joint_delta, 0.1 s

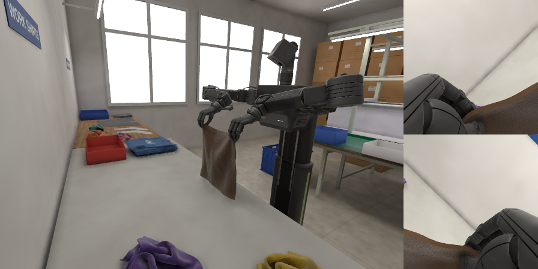R joints 96 59 -98 141 35 -76 86, 467 -149 305, 29 3 -96, 95 9 29, 0, tips 14 38 102, 17 50 105, 4 49 104, -11 45 102, -23 47 92. L joints 106 46 -108 139 37 -80 98, 466 101 303, 29 -2 -96, -95 8 -29, 0, tips 15 -36 103, 18 -48 105, 4 -48 104, -10 -44 102, -23 -46 92. Torso joints 794. Base. Camera 981 732 514, -48 -84 -24, -87 49 3

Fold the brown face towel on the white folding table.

R478477485438497535482501t501511495i499489496m499497498r500500500l500499500 L475486483442493542481500t500485493i499510496m500504498l500500500 B500500500
